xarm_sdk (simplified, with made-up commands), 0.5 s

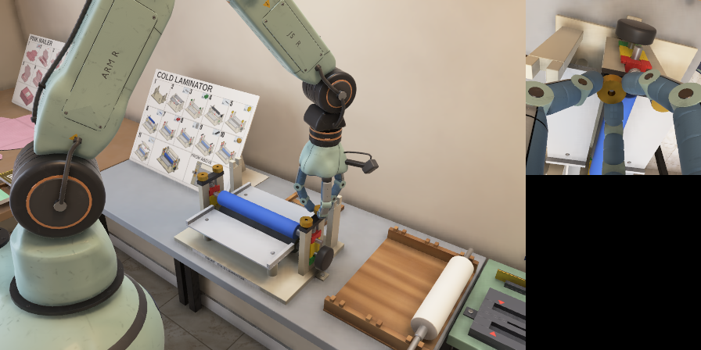R 387 -194 153, 0 0 -100, -96 29 0, 19, tips 0 -18 147, 14 9 146, -15 9 147. Base. Camera -254 -571 644, 67 55 -49, 63 -77 0
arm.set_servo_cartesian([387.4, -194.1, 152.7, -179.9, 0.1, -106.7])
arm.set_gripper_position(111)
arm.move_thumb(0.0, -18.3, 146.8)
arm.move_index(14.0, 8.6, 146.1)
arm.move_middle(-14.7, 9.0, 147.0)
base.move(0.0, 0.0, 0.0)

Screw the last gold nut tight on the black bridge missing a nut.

arm.set_servo_cartesian([388.3, -193.5, 152.9, -179.8, 0.0, -54.3])
arm.set_gripper_position(195)
arm.move_thumb(0.0, -24.4, 146.7)
arm.move_index(20.7, 12.0, 145.5)
arm.move_middle(-20.9, 12.0, 146.8)
